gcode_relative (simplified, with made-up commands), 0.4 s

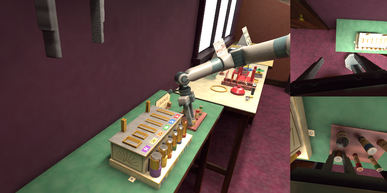R 511 -374 25, -33 6 -94, -19 -98 0, 30. L 686 374 585, 0 0 -100, 0 -100 0, 128. Base. Camera 431 725 673, 29 -86 -43, -94 -33 4

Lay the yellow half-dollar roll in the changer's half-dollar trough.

T1 G91 G1 X7.5 Y19.9 Z78.3 A-2.2 B-10.5 C0.3 S21.2
T2 G91 G1 X-0.1 Y-0.2 Z0.1
